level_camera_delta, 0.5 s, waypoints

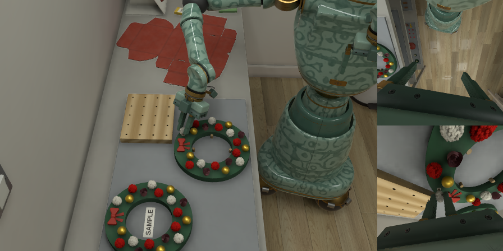R -16 1040 934, -28 90 -32, 76 0 -65, 18. L 521 793 936, 0 100 0, 96 0 -28, 110. Base. Camera 1105, 0 74 67, 100 0 0

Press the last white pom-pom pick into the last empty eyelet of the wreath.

R500528500500500500495 L500500500 B500500500
